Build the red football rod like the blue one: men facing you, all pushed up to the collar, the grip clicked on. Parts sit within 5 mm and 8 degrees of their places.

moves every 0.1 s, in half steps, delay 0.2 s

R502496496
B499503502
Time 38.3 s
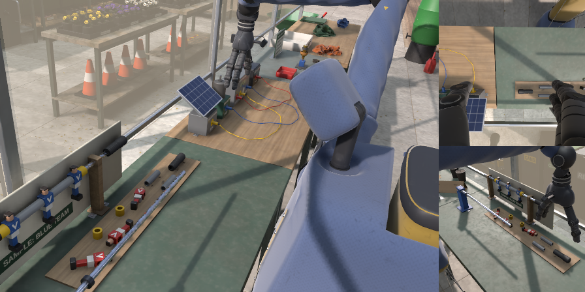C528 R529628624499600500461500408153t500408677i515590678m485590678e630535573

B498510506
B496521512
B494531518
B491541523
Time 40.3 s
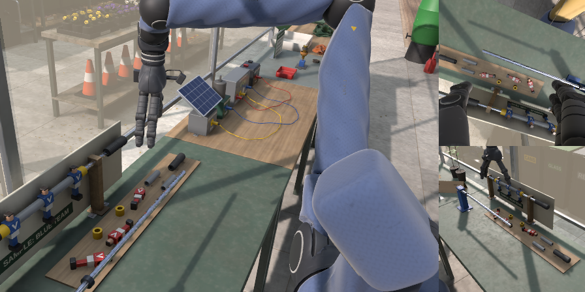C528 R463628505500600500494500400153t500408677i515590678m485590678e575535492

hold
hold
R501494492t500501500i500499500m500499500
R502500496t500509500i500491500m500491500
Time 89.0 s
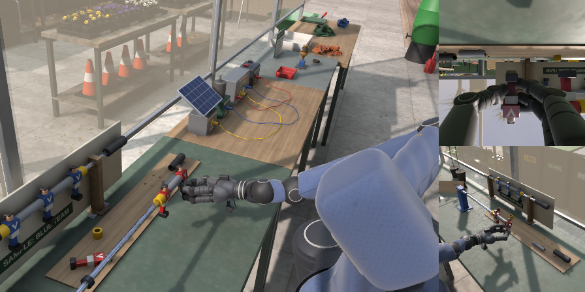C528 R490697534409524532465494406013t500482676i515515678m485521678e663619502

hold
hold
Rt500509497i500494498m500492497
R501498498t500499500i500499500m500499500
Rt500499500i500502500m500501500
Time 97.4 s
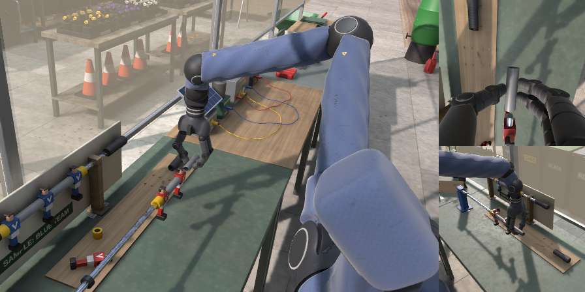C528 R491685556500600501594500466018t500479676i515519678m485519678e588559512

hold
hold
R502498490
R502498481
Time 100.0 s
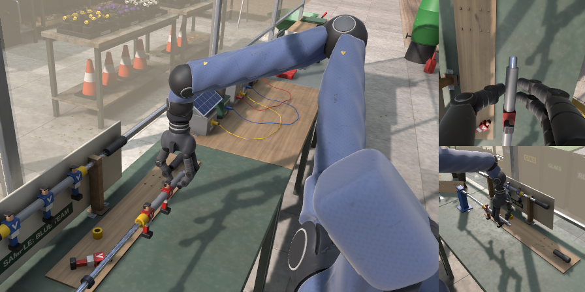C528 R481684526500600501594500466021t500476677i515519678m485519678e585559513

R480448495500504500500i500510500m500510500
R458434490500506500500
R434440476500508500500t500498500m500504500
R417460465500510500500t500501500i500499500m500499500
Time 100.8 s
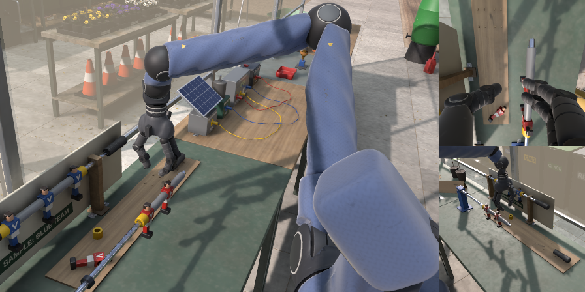C528 R462670518501600501591500459039t500469677i515530678m485530678e569553509

R442550425499532502500
R446554425499534502500
R447556423499536502500
R447556423499538502500
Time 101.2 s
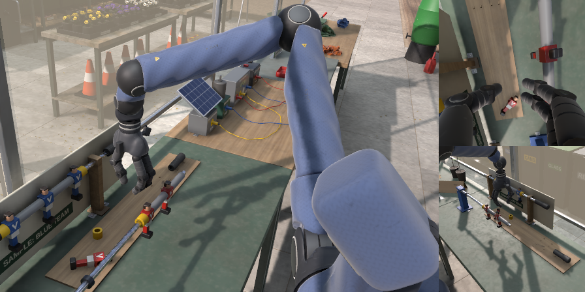C528 R447679504501600501582500443038t500469677i515529678m485530678e552556511

R447556423499538502500
R447556423498538504500
R448556426500538504500
R449556428499536502500
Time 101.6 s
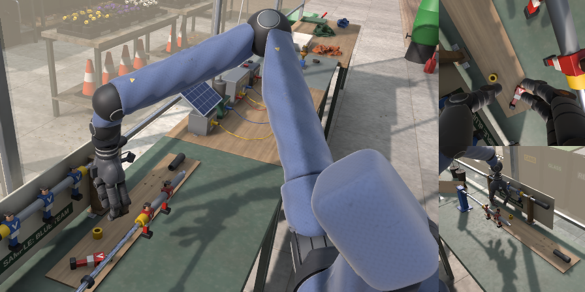C528 R435691488502600501563500423038t500469677i515529678m485530678e533560510

R455550435499530502500
R466540449499524502500
R481528469498516504500
R495520487
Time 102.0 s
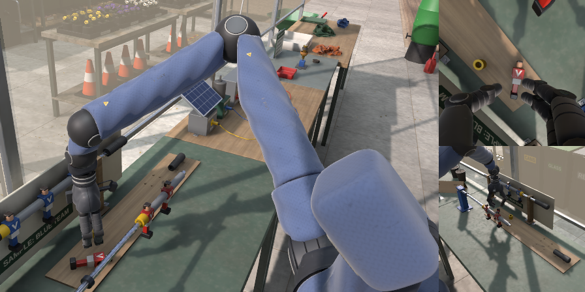C528 R424704473501600501542500409038t500469677i515529678m485530678e515565506

R502512496499502502500
R501506498
hold
hold
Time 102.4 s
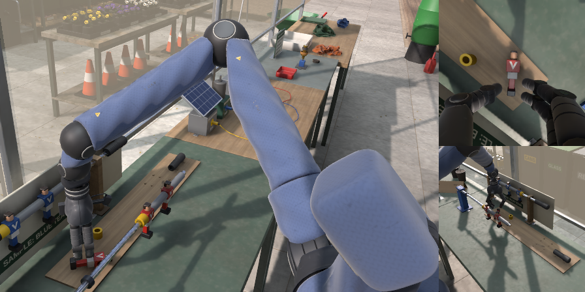C528 R421709469500600500535500406038t500469677i515529678m485530678e510567505

hold
hold
hold
R502512496
R502528496t500504500i500496500m500496500
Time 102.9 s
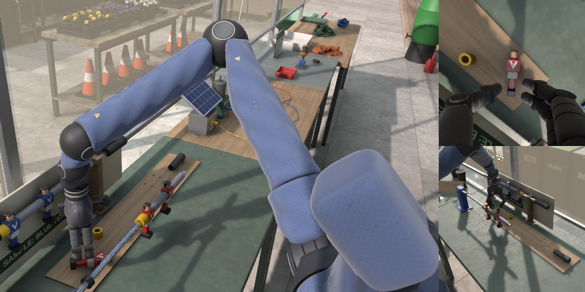C528 R421709469500600500535500406038t500469677i515529678m485530678e510568505

R502542496t500505500m500495500
R502548496t500505500i500495500m500495500
R502540496t500505500i500496500m500495500
R503524499t500505500i500496500m500495500
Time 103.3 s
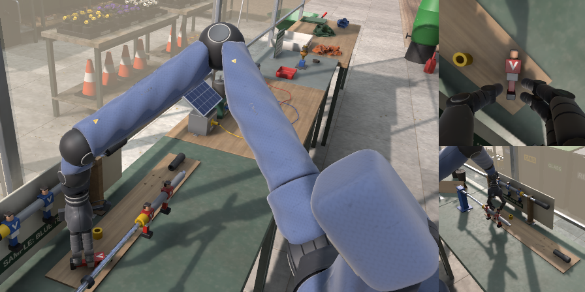C528 R421715468500600500535500406033t500472677i515527678m485527678e507570505

R503508499t500505500i500496500m500495500
Rt500505500i500496500m500495500
Rt500505500i500501500m500495500
Rt500499500m500495500
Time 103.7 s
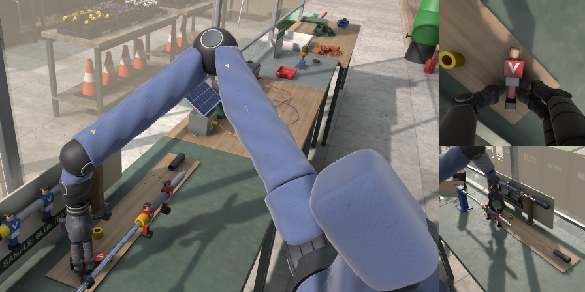C528 R421722469500600500535500406023t500477677i515523678m485522678e504573506

Rt500499500m500498500
Rt500507497i500493498m500495498
Rt500514495i500489497m500492496
Rt500510497i500492498m500494498
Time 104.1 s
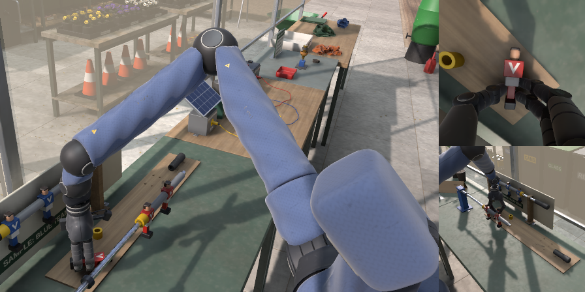C528 R421722468500600500535500406019t500479677i515523678m485517678e504573506

Rt500510497i500491498m500494498
Rt500511496i500490497m500492497
R502494496t500512495i500489496m500491496
R501482498t500513495i500488496m500490496
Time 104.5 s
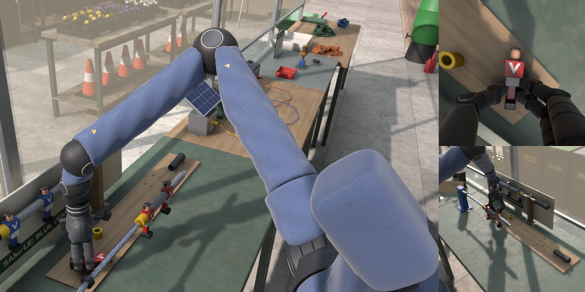C528 R421722468500600500535500406014t500482676i515521678m485516678e504573506

R504466502499498502500m500491497
R510444518500492504500
R517430534504484506500
R526432554505474509500
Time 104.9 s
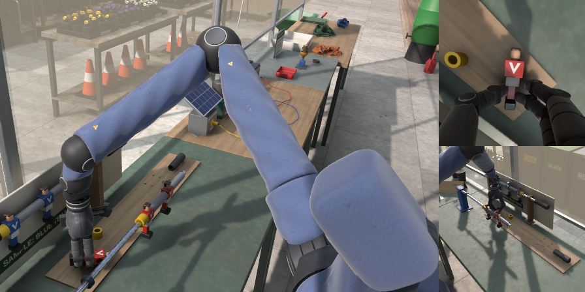C528 R421717469499600500536500407014t500482676i515521678m485516677e506572506

R533442568507466510500t500514494i500487496m500490496
R536446576508464510500t500516493i500485495m500488495
R533448577510464511500t500518492i500484494m500487495
R532448574510464511500
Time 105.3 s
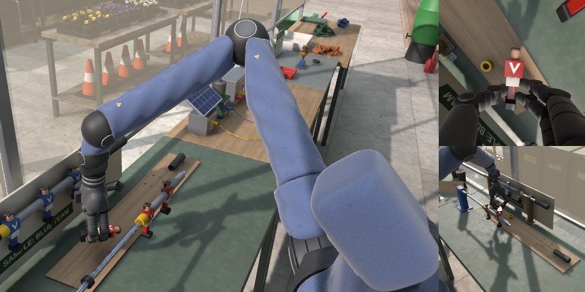C528 R427704482492600502554506416014t500482676i515521678m485516677e523567511

R534448570512466512500
R537450569513466510500
R539454568512466508500e584492508
R544454568513466506500e583482496
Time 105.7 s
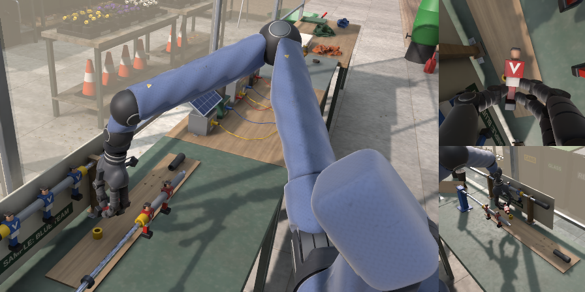C528 R433694498482598506573518434013t500483676i515521678m485515677e545567518

R549454566515464505500e587488498
R553458562515464505500e589496499
R557462559514464504500e586496495
R560466556513464501500
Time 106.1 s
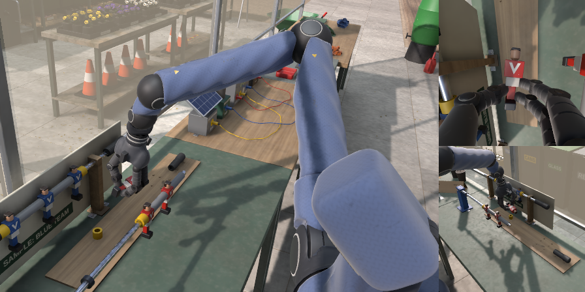C528 R443684513475596509587527458013t500483676i515521678m485515677e565565518

R564468553513462500500
R567470550514462498500
R572472548514464498500
R576476546512464497500
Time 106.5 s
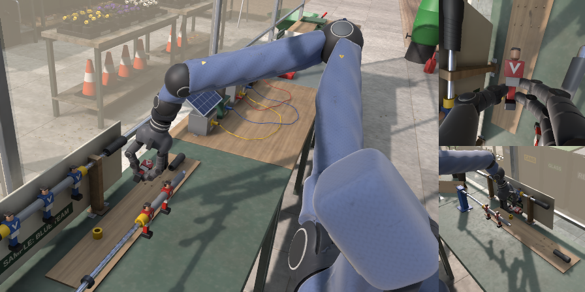C528 R455678526471595511594531486013t500483676i515521678m485515677e584563516

R576478541511464494500
R575482538511464494500
R571484537512464497500
R568490533512462497500
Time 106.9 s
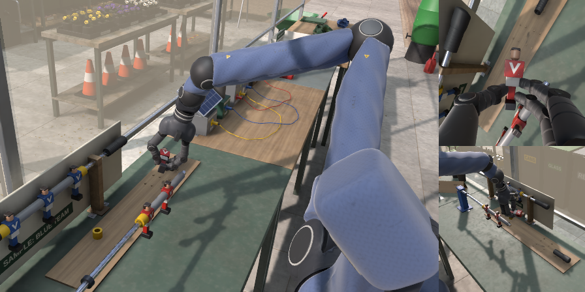C528 R471674536470595511595528514013t500483676i515521678m485515677e600559510

R564494529514462498500
R556500526514464498500e548508487
R550506521514464498500e545516492
R543514517515464500500e539512491
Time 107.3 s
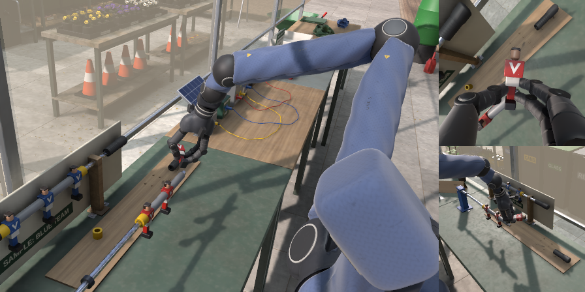C528 R485673544468594512587524543013t500483676i515521678m485515677e612557503

R536518512517466501500e543524498
R530522507516466503500e551550512
R524528504516464503500e546552514
R520532505518466504500e532532506
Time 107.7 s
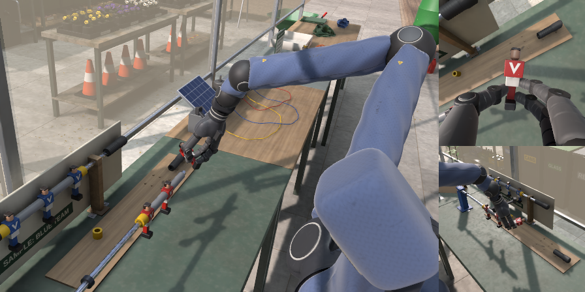C528 R494676547465593514573518566013t500483676i515521678m485515677e623560500

R516534499520466505500i500483494m500488496
R512536497520466505500
R514536498521468503500
R512532499518472504500
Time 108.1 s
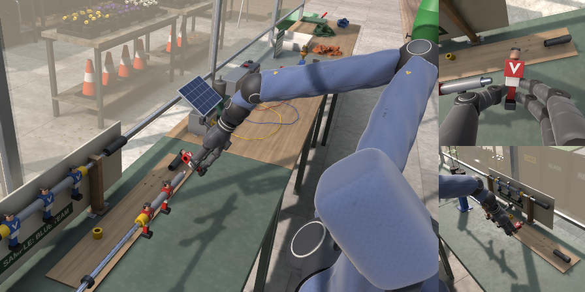C528 R498684548458589516552509585013t500483676i515521678m485515677e631567501

R510526498516476503500
R504516491510484502500
R499506484506492501500t500514495i500486495m500491497
R495498482t500512495i500487495m500493497
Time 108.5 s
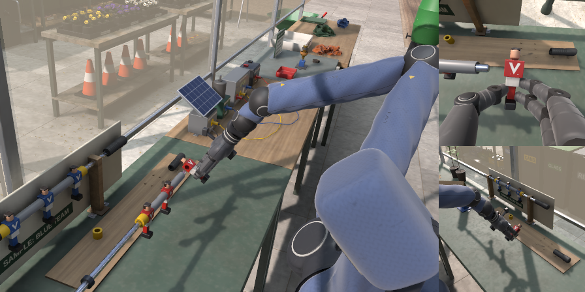C528 R500690549453586518536500593013t500483676i515521678m485515678e636570500

R497498488
hold
R499498497
hold
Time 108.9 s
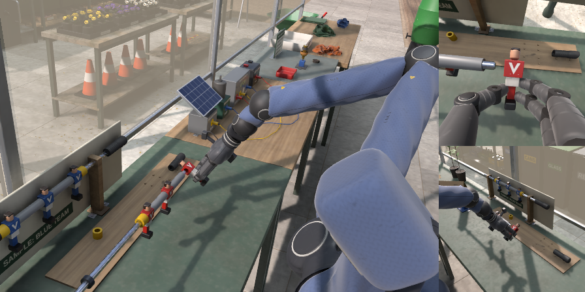C528 R499691546452586519532497595014t500482676i515521678m485516678e636570500

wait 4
R499498497
hold
hold
R498492490
R496490480502502501500
R494492475
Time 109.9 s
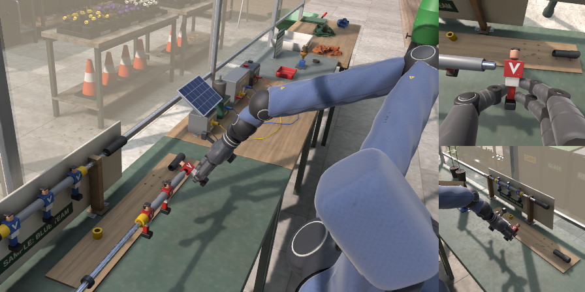C528 R499691546452586519533497595014t500482676i515521678m485516677e636571501

R491494472
R488496468
R488498464
R486498458
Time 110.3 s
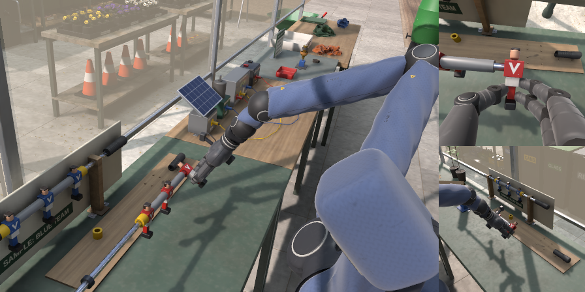C528 R497690541452586520533496594014t500482676i515521678m485516677e636570500

R485498456
R485498460
R489498466
R493498481
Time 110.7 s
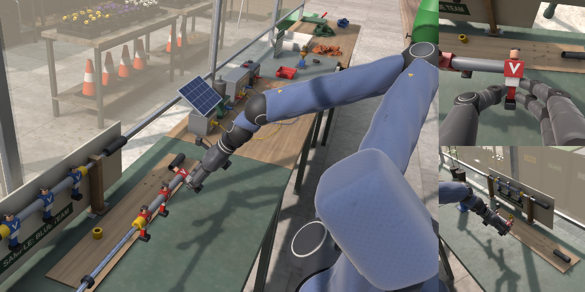C528 R494690532452585520533496594014t500482676i515521678m485516678e634569501

hold
hold
hold
R502496496t500510496i500489496m500494498
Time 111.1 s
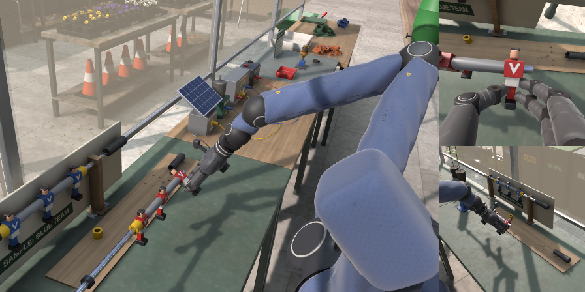C528 R493690529452585520533497594014t500482676i515521678m485516678e632568501

Rt500504499i500496499m500498500
Rt500499500i500501500m500501500
R502494496
R506486496t500498500i500501500m500502500
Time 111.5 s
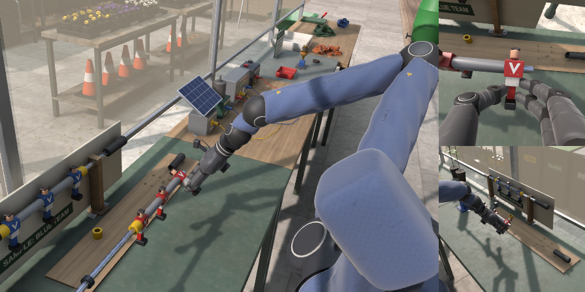C528 R493690529452585520533497594015t500482676i515522678m485516678e633568501

R510476493498502499500t500498500i500502500m500503500
R509464489496510500500t500492500i500507500m500509500e517498488
R504456486490518502500t500487500i500512500m500514500e523518497
R492458488487524505500t500489500i500508500e518536513
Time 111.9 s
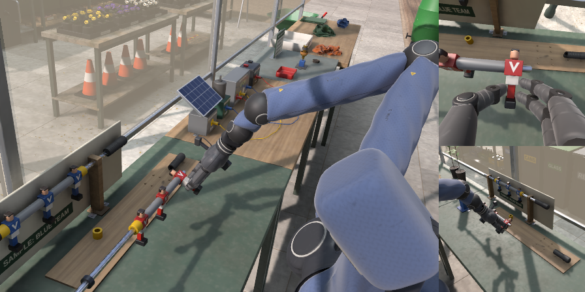C528 R495687529453586520535498594020t500479677i515524678m485519678e634567499

R482464492482530505500i500503500m500507500e500526520
R476468491482534505500
R473470488482534505500
R475470487482532505500
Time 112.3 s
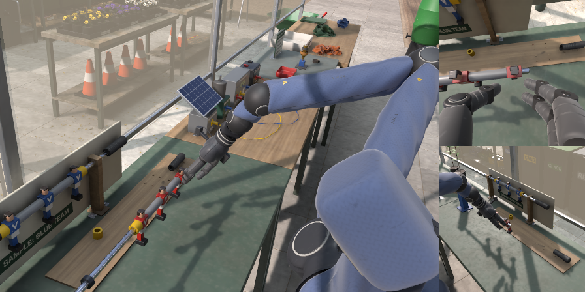C528 R493679527453586520552509585043t500467677i515533678m485532678e637571500

R476470489481532507500
R476472491481534507500
R474474490482534505500
R474476490482532505500
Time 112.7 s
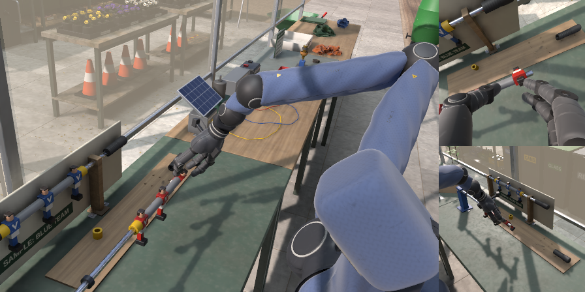C528 R488673524454587519570522567043t500467677i515532678m485532678e633569501

R472478489482532505500
R471480491484534506500
R470484493484534506500
R468488492483534508500
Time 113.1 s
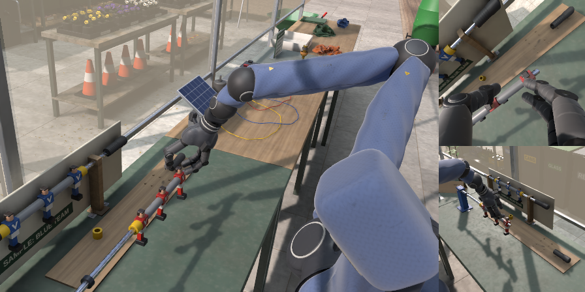C528 R482669523456588518583533544043t500467677i515532678m485532678e627568504

R468490492481534507500
R467492491482532505500
R464494492484532506500
R465494495484534506500
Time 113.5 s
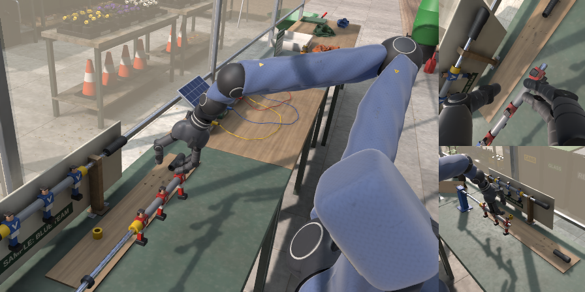C528 R476667522456588518589540520043t500467677i515532678m485532678e620568508

R466496493484534506500
R464498492484534506500
R463498494484534506500
R464498492484534506500
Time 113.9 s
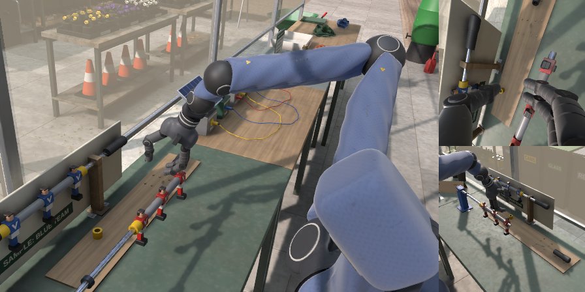C528 R467666520457589518589545489043t500467677i515532678m485532678e612569512

R467500491484534506500
R467502490484534506500
R467506490484534506500
R468510488484534506500
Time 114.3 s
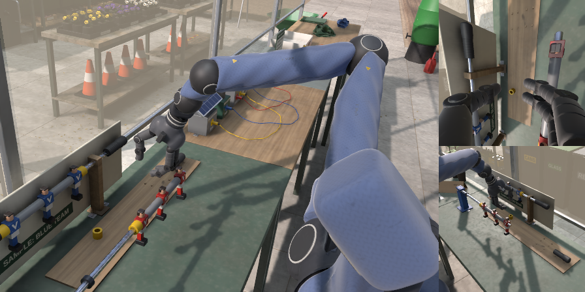C528 R460667519458589518582546465043t500467677i515532678m485532678e603571517

R469512486484534506500
R469516486486534507500
R470520484486534507500
R473522483484534506500
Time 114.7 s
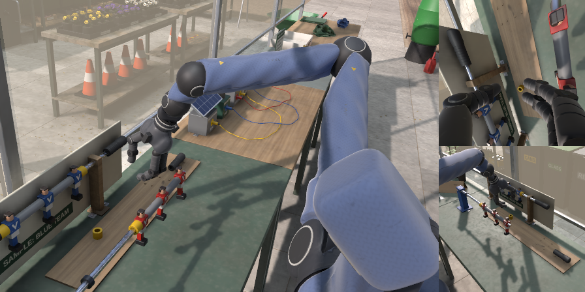C528 R452670517459589517565542437043t500467677i515532678m485532678e594574521

R473524481484534506500
R474528479484534506500
R475532478484534506500e461526518
R475536478484534506500e461526518
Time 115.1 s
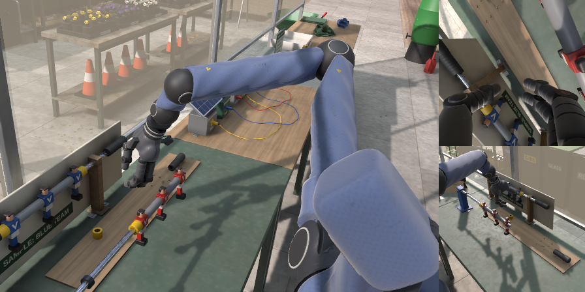C528 R445676514460590517545536418043t500467677i515532678m485532678e585578525

R476536476486534507500
R476536476486534507500
R476538476484534506500
R476538476484534506500
